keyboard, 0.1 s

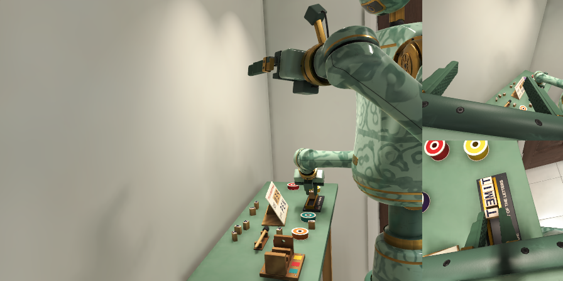R 371 496 1435, 21 81 55, 93 1 -38, 21. L 138 4 738, -33 7 94, 93 20 31, 110. Base. Camera 553, -1 17 99, 100 9 0

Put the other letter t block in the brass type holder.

R> f2 w1 x21
